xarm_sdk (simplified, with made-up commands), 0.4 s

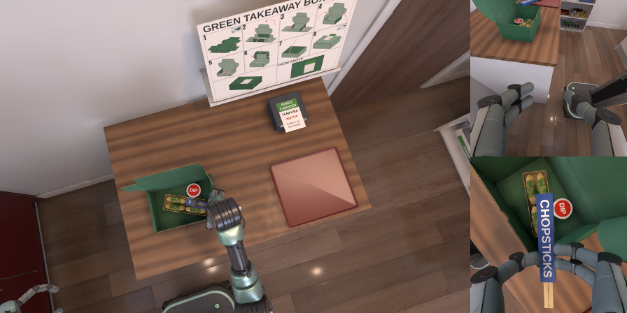R 596 -284 103, 18 17 -97, 84 -53 6, 18, tips 0 -20 130, 12 15 130, -12 15 131. L 472 241 152, 2 -73 -69, -100 -5 3, 46, tips 0 32 146, 12 -31 147, -12 -31 147. Base. Camera 523 -343 1147, 20 -6 -98, -31 -95 0
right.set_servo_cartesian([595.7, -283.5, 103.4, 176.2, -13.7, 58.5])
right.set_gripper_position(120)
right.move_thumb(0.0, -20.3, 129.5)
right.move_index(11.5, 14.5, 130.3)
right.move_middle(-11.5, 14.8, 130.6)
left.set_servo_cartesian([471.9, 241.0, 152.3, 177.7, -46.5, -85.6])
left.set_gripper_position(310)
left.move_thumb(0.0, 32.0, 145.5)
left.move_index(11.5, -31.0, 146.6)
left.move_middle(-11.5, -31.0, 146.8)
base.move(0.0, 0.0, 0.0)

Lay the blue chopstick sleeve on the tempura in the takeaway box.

right.set_servo_cartesian([621.3, -214.9, 97.1, 176.4, -13.8, 63.6])
right.set_gripper_position(19)
right.move_thumb(0.0, -17.0, 127.7)
right.move_index(11.5, 12.0, 128.9)
right.move_middle(-11.5, 12.4, 128.7)
left.set_servo_cartesian([471.8, 241.0, 152.3, 177.7, -46.6, -85.6])
left.set_gripper_position(306)
left.move_thumb(0.0, 31.1, 145.1)
left.move_index(11.5, -30.9, 147.0)
left.move_middle(-11.5, -30.7, 146.7)
